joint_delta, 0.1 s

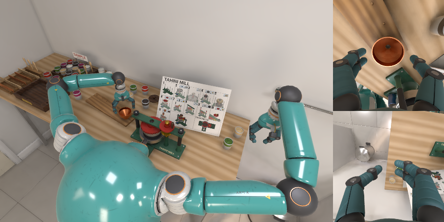R joints 103 98 -65 93 109 -111 -76, 399 -450 312, 0 0 -100, -15 99 0, 27, tips 0 -23 146, 12 21 146, -12 22 147. L joints 81 80 -66 108 -86 86 3, 448 303 96, 1 0 -100, 72 -70 1, 98, tips 0 58 146, 12 -57 147, -12 -57 147. Torso joints 469. Base. Camera -187 -289 926, 64 30 -71, 45 -89 3

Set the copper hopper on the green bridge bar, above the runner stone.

R500500500500500500500501t500500500i500500500m500500500 L481493493501482481502501t500500500i500500500m500500500 B500500500
